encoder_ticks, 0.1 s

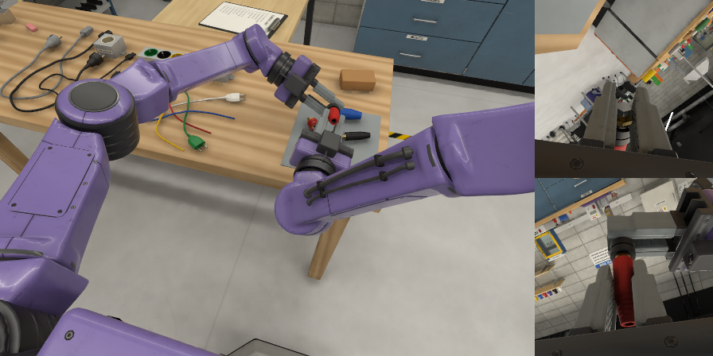R joints 131 -12 42 111 5 102 -52, 559 18 179, 100 -4 -3, 5 97 22, 21. L joints 92 22 75 50 144 85 4, 622 18 153, -17 -90 -41, 44 -44 78, 18. Torso joints 673. Camera 120 20 576, 56 16 -81, 28 -96 0
3542,1914,2530,3311,2107,3209,1456,21,3096,2297,2902,2615,3684,3017,2093,18,673

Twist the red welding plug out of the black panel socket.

3551,1916,2526,3326,2099,3199,1451,0,3097,2295,2902,2614,3684,3018,2095,0,673
